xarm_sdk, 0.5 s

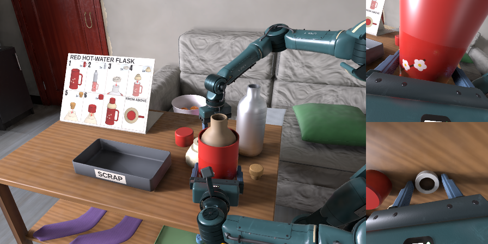R 493 -336 14, 0 0 -100, -95 -31 0, 66. L 525 -31 90, -18 -98 -6, -98 18 -1, 105. Base. Camera 620 603 596, -1 -88 -48, -100 3 -4
right.set_servo_cartesian([493.1, -336.4, 14.1, 179.8, 0.0, -71.7])
right.set_gripper_position(508)
left.set_servo_cartesian([524.5, -31.3, 90.4, -173.3, -86.8, -107.3])
left.set_gripper_position(811)
base.move(0.0, 0.0, 0.0)

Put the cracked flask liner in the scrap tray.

right.set_servo_cartesian([493.1, -336.3, 21.1, 179.9, -0.1, -71.7])
right.set_gripper_position(607)
left.set_servo_cartesian([524.7, -31.7, 90.4, -173.0, -86.7, -107.5])
left.set_gripper_position(736)
